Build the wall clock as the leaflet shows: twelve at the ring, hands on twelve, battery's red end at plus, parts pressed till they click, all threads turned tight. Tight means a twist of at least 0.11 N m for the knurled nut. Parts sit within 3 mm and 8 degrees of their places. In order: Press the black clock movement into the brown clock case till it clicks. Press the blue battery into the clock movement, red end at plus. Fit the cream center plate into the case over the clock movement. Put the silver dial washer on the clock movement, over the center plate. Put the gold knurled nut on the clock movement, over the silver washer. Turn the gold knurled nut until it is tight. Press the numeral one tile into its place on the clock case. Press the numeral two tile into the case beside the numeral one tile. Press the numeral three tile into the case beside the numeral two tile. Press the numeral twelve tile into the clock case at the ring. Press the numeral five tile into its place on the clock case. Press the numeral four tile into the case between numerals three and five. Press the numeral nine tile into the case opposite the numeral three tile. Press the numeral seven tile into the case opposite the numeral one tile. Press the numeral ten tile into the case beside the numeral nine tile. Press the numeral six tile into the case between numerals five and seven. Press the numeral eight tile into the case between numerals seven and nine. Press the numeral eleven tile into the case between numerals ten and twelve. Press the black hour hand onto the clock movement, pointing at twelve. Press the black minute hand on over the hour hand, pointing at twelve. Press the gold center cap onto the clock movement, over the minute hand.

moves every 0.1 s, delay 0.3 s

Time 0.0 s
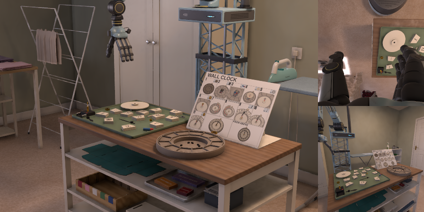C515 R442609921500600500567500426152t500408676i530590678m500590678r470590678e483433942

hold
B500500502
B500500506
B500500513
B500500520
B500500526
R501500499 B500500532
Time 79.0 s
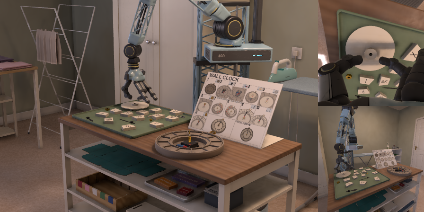C515 R467665887502600497580496440042t500466658i530625657m500531660r470619662e511490882

R502512500e491507506
R501513500r500503497e490508507
R501511500t500503500m500498500r500506495e492507507
R501507500t500503499i500499501m500498499r500505495e494505507
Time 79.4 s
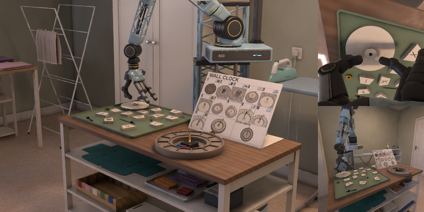C515 R468667888502600497580497440042t500466658i530625657m500531660r470619662e509491883

R500504500t500505499i500494505m500495498r500503498e496502506
Rt500501500i500499500m500499500r500503497e497501504
R500501500t500501500i500499501m500497500r500500499
Rt500499500i500504497m500501501r500502498
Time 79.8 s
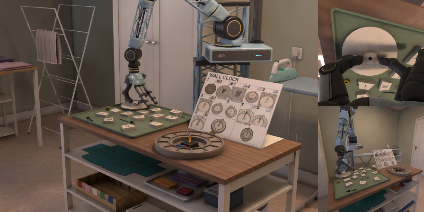C515 R468671887502600497580496440038t500468658i530624657m500530660r470622659e506493886

Rt500501500m500499500
Rt500504500m500496500
Rt500505500
R500500500501500500500t500499500
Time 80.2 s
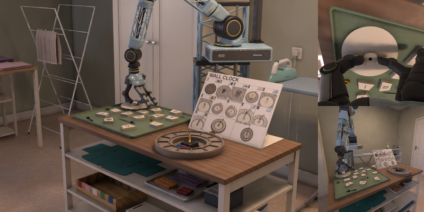C515 R468671887502600497580496440035t500469658i530624657m500528660r470623658e506494886

Rt500499500m500499500
R500500500t500501499i500498502m500496499r500497503
Rt500503499i500493506m500496498r500493506
Rt500504499i500491508m500495498r500493506e499499507
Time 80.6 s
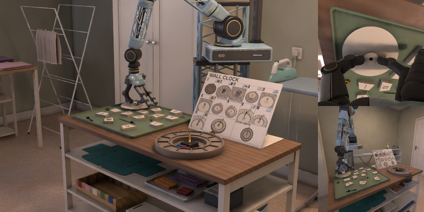C515 R468671887502600498580497440032t500471658i530625657m500526660r470624657e506494885

R501499500i500491507r500492506
Ri500493506r500492506
R500498499i500495504r500492506e499498505
Rr500492505e499498505
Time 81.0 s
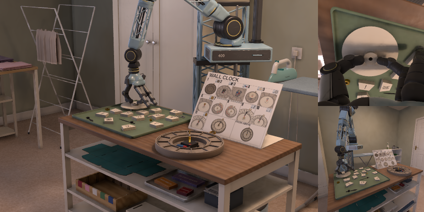C515 R468671887502600498580497440031t500471658i530618663m500525660r470619662e506493887

Rr500492505
Ri500499501r500493504
Rr500493504
R500499501
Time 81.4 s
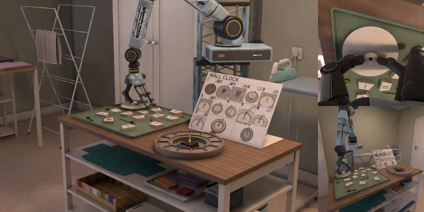C515 R468671887502600498580497440031t500471658i530612668m500525660r470609669e506493888

R500496500
R501493499
R504491492e506492501
R508489482e510490494
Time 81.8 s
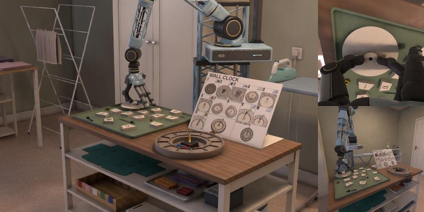C515 R468671888502600498580497440031t500471658i530610669m500525660r470602673e506492888

R514489466e517491478
R521491452e522492466
R524493445500499500500e524494460
R524493443500498500500
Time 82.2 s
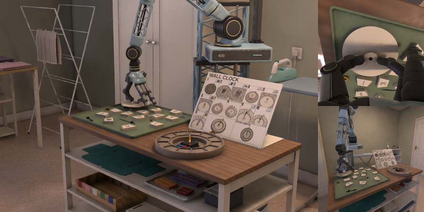C515 R470666882502600498580497440031t500471658i530610669m500525660r470601673e511489884

R525494441500498500500
R526494440500498500500
R525494441
R525494442500498500500e532501463
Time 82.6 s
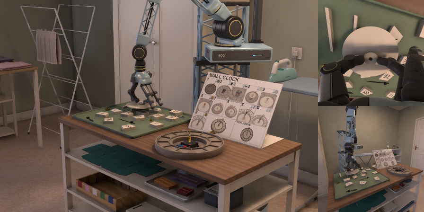C515 R480663858502600498581497441031t500471658i530610669m500525660r470601673e522486867

R525495442e533502464
R525494441499498500500e532503467
R525494441499498500500
R525494441500498500500
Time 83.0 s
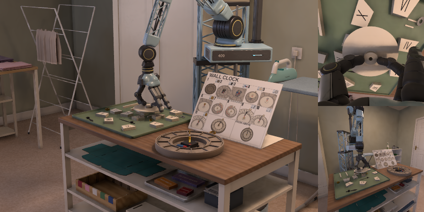C515 R491661832502600498582497443031t500471658i530610669m500525660r470601673e535487850

R526495441500498500500
R525495442500498500500
R524494442499498500500e531510474
R525494441499498500500e532511475
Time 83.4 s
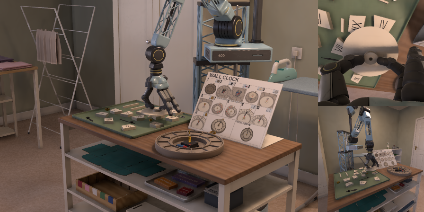C515 R502658806502600498584497445031t500471658i530610669m500525660r470601673e549489837

R526494441500498500500
R525494442500498500500
R525494442
R525495441499498500500
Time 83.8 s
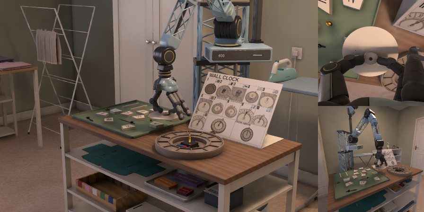C515 R513656780503600498585497448031t500471658i530610669m500525660r470601673e563494826

R525495441e524520480
R525495442499498500500
R525496444
R522498449
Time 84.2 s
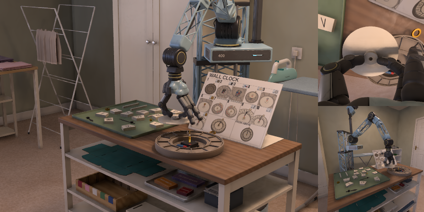C515 R524654755503600498586497450031t500471658i530610669m500525660r470601673e573502817

R516502462
R510504475
R504504488
R501503496
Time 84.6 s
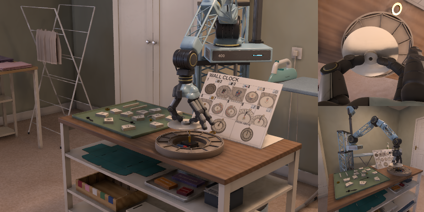C515 R534652731503600498587497451031t500471658i530610669m500525660r470601673e579512809

R501503500
hold
hold
hold
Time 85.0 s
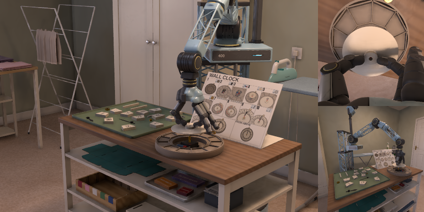C515 R535654727503600498587497451031t500471658i530610669m500525660r470601673e579515808

hold
R499502500
R499504500
R499508500
R499510500
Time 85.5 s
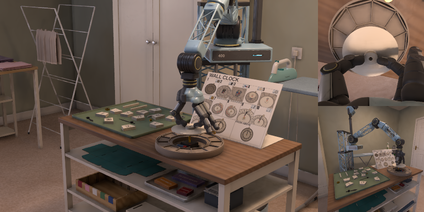C515 R535655727503600497587496451031t500471658i530610669m500525660r470601673e579515808

R500512501
R500512501
R500511501e503509495
R500509500e504508496
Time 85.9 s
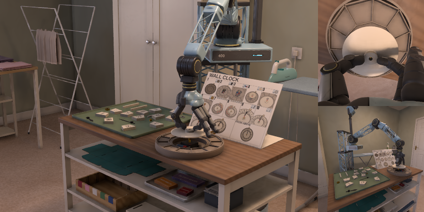C515 R535659727503600497587496451031t500471658i530610669m500525660r470601673e578518807

R500509500e501507497
R500510500500500501500e499507497
R500511500
R500510500
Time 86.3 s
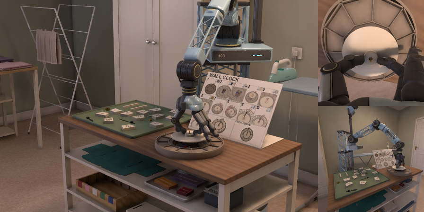C515 R535664727503600498587496451031t500471658i530610669m500525660r470601673e579522805

R500507501
R500505500
R500504500
hold
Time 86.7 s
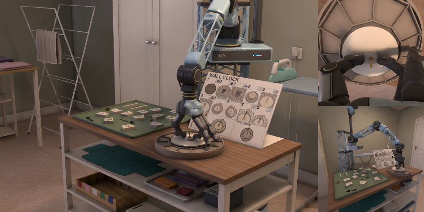C515 R535668727502600498587497451031t500471658i530610669m500525660r470601673e578524805

R500501500
hold
hold
Rt500502499i500501500m500498499
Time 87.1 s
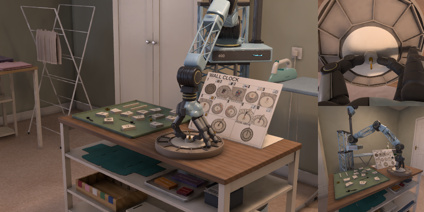C515 R535669727502600498587497451031t500471658i530610669m500525660r470601673e578525804

Rt500501500m500499500
R500500500t500499500m500501500
Ri500500501
Rt500498500i500500501m500502500
Rt500498500m500502500
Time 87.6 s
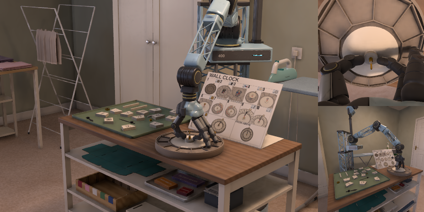C515 R535669727502600498587497451031t500471658i530609669m500526660r470601673e578525804

Rt500495500i500501500m500505500r500502499
Rt500496500i500509494r500512493
Rt500497500i500511491r500516490
Ri500510492r500516489
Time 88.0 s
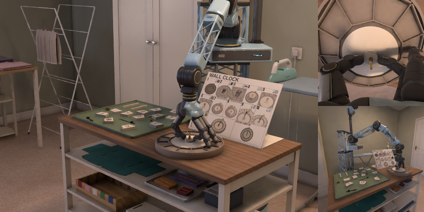C515 R535669727502600498587497451036t500469658i530609669m500528660r470601673e578525804

Ri500509492r500513490
Ri500509492r500509493
R500499500i500505496r500506495
R500497500i500503497
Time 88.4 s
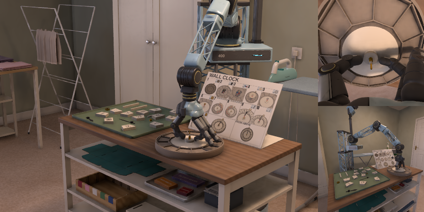C515 R535669727502600498587497451042t500466658i530618663m500531660r470618662e578525804

R500491501i500505496
R500483501
R500476500
R500473500
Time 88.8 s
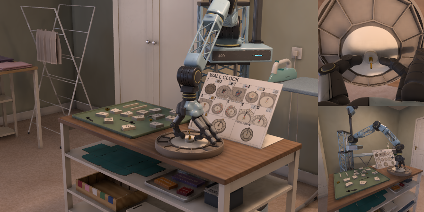C515 R535668727502600498587497451042t500466658i530622660m500531660r470624657e578524805

R500473503501501499500
R499475509501502499500
R497481520501511499500t500505500m500496500e506479509
R495489533500525499500t500506500m500495500e510477510
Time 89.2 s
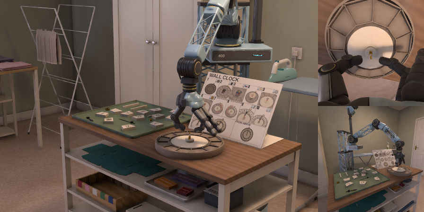C515 R535657727502600498587497450042t500466658i530624657m500531660r470624657e579516808

R494495538500535499500t500506500m500495500e511478510
R493498536500539499500t500504500m500495500e511483508
R494501533501541499500t500503500m500495500e511487505
R495503533501541499500e512490504
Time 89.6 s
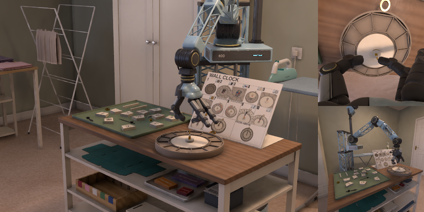C515 R533651740503600496566495425033t500470658i530624657m500527660r470624657e582506812

R495503533500541499500t500503500m500497500e513491504
R495503533500541499500t500503500e513492504
R495503532500541499500t500500499m500498499e513493503
R495504533500541499500t500501498i500496503m500495498r500496504e513494502
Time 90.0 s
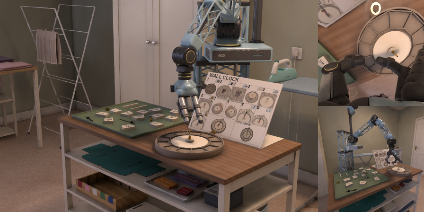C515 R531652754502600495509494401026t500473658i530624657m500522660r470624657e587501815

R496503533499541500500t500502500i500500499m500500501r500500499e513495502
R495503533499541500500t500501500i500499500m500499500r500499500e514496502
R496503533499541500500t500502501i500503497m500502501r500503498
R496503532500541500500t500501500
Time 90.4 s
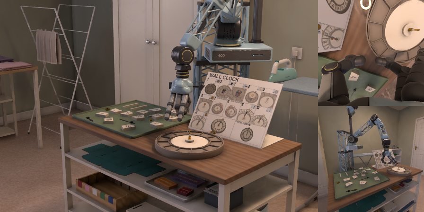C515 R529654768500600492448493415021t500475657i530622659m500519659r470622659e592498816

R497503532500541500500i500501499
R497503533500541500500i500501500e517503498
R497503533499541501500e518505497
R498504532500541501500
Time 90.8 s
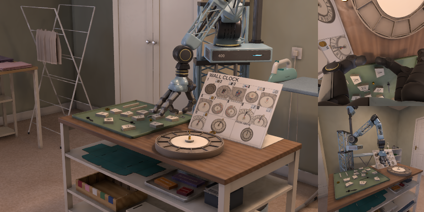C515 R527655783495600493408493463022t500476658i530624657m500521660r470625657e598497816

R499503532500541501500
R500504532500541501500
R501504533500541501500e519511494
R501503533500541501500e520514493
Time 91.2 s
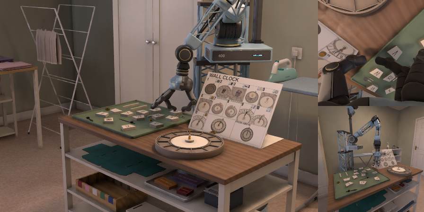C515 R526656797491599496403492525022t500476658i530625657m500521660r470625657e605499815

R503503531501541501500
R504503532501541501500
R506504532501542502500
R508504531501542501500e515515493
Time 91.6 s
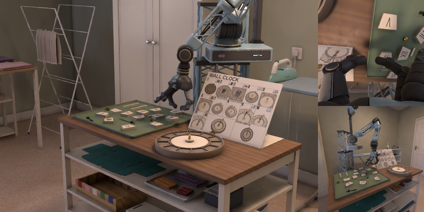C515 R527658811489599502437491577022t500476658i530625657m500521660r470625657e612504813

R510507534501539501500e511516493
R512512540501534501500e504513493
R511516536501524501500e498513493
R507518524501511500500
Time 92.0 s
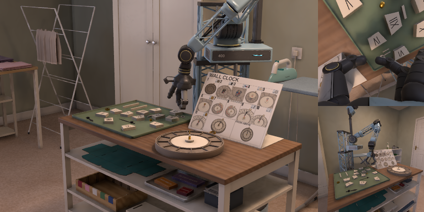C515 R530660826491599509494490599022t500476658i530625657m500521660r470625657e617509810

R504517512502502500500
R501510505
R501504501
hold
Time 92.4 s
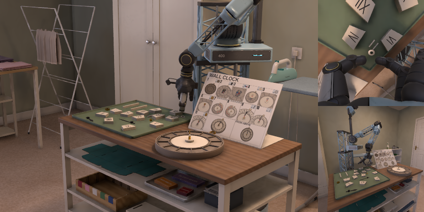C515 R534667837492599513517489598022t500476658i530625657m500521660r470625657e615514807

R500501500
hold
hold
hold
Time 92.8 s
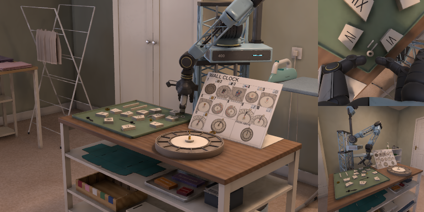C515 R534668837492599513516488598022t500476658i530625657m500521660r470625657e615515807

R499508501
R499515502
R499517502
R499515501e494514494
R499510501e498510495
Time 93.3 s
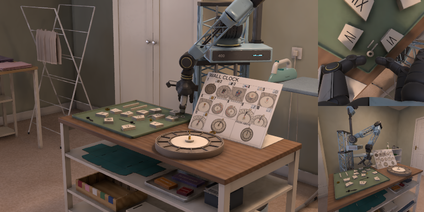C515 R534671838492599513516488598022t500476658i530625657m500521660r470625657e613518805

R500504500e499504498
Re500501500
hold
hold
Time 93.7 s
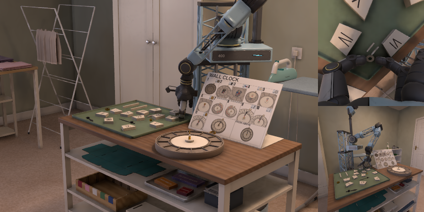C515 R533676838492599513516488598022t500476658i530625657m500521660r470625657e612522803

R500500500
hold
R500501500
hold
hold
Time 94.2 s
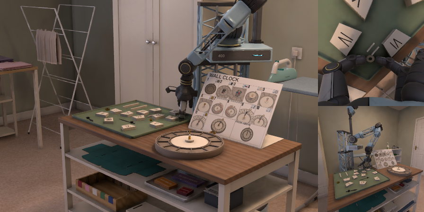C515 R533676838492599513516488598022t500476658i530625657m500521660r470625657e612522803

R500500500t500502500m500499500
Rt500505500m500495500
hold
Rt500504500m500495500
Rt500504500m500495500
Rt500500499i500499501m500498499r500498502
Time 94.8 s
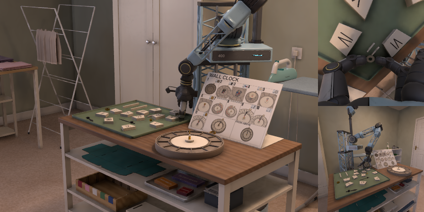C515 R533677838492599513516488598017t500478658i530625657m500519660r470625657e612522803

R500501500i500497502r500495504
Ri500496503r500493506
Ri500497503r500494505
Ri500495504r500496504
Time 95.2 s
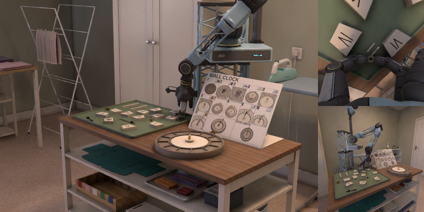C515 R533676838492599513516488598014t500480658i530624657m500517661r470624657e612523803

hold
hold
Ri500497502r500502499
R500501500
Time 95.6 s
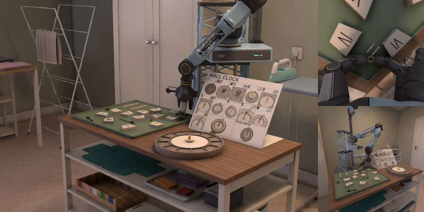C515 R533677838492599513516488598015t500479658i530619662m500517660r470618663e612523803

hold
hold
hold
hold
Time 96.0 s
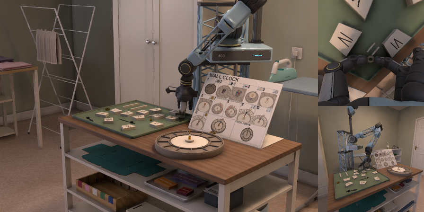C515 R533677838492599513516488598015t500479657i530615664m500517660r470618663e612523803

R500499501m500498499r500501499
R500498501i500499501
R500495500t500501500m500497499
R500491498i500498501r500501499
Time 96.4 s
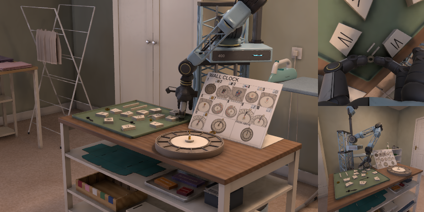C515 R533677838492599513516488598015t500479657i530615664m500517660r470618663e612523803

R499488491499500499500
R496487482499498499500i500499501
R493488467499491499500e507493504
R491489454499484499500e509496503
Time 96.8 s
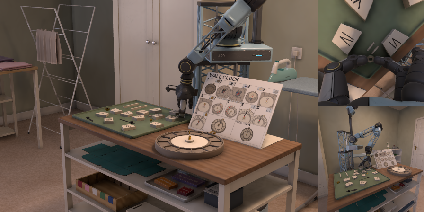C515 R533673837493599512516489598015t500479658i530613666m500517660r470615665e612519805

R490489445499478499500e507498502
R490490441499473498500e504498501
R491490440498471498500e500499500
R492491440498470498500e498499500
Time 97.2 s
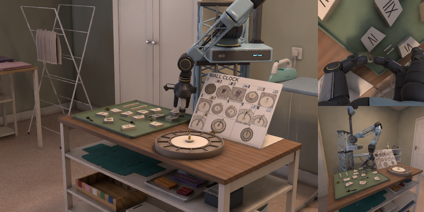C515 R530668818492599510494490599015t500479658i530613666m500517660r470615665e616517806

R494490439499470499500e496499500
R497491439499471498500e495501499
R501490439499471498500e495503498
R503491440499471498500e495504498
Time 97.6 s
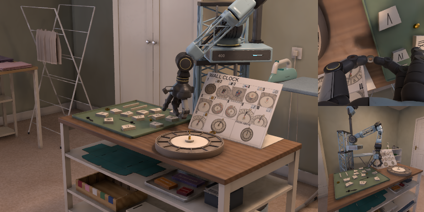C515 R526664792492600505451491587015t500479658i530613666m500517660r470615665e615517806

R506490439499471498500e494505497
R509491440500471498500e493507496
R512491440500471498500e492508496
R513492441500472498500e490510495
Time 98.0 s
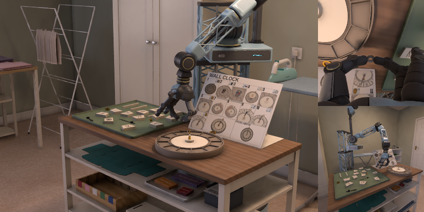C515 R527660765493600502418494557015t500479658i530613666m500517660r470615665e613520805

R512493444500478498500e490514494
R511496449500486498500e491519493
R508500462500493498500e492520493
R505503476e494515495
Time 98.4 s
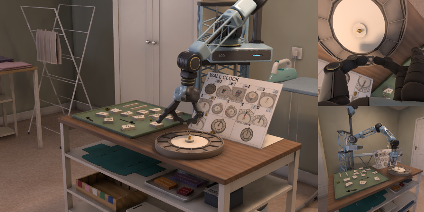C515 R532656739495600501402495520015t500479658i530613666m500517660r470615665e610526802

R502504488e495508497
R501503496
R500502500
R500501500
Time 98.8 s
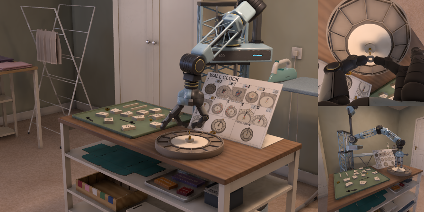C515 R535657727497600502401497513015t500479658i530613666m500517660r470615665e607533800

hold
hold
hold
R499502499
R499505498
